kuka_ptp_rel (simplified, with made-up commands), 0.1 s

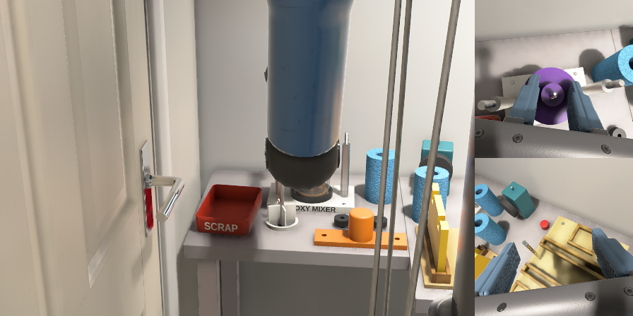R joints 19 6 103 42 -79 125, 581 -234 196, 60 49 -63, 63 -78 -1, 94. L joints 8 10 88 16 -66 152, 623 230 106, 56 -18 -81, -30 -95 0, 37. Torso joints 816. Base. Camera -775 181 666, 91 13 -38, 13 -99 -1

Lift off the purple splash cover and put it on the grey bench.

L: GRIP(31.5)
